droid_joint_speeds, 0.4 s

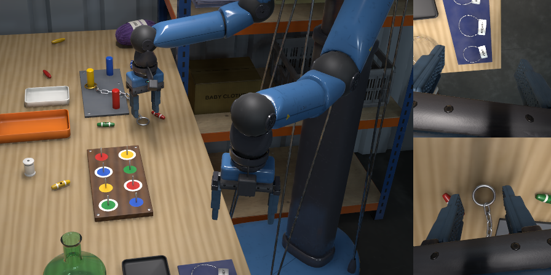R joints 27 -13 97 0 -84 78, 319 -336 52, 0 0 -100, 97 -26 0, 53. L joints 9 31 76 0 -107 33, 605 301 250, 0 0 -100, -67 74 0, 94. Torso joints 845. Base. Camera 1361 928 1099, -59 -57 -57, -72 69 5

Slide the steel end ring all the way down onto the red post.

[0.00, 0.02, -0.14, 0.00, 0.11, 0.00, 0.44, 0.00, 0.00, 0.00, 0.00, 0.00, 0.00, 0.00, 0.000, 0.000, 0.000, 0.000]
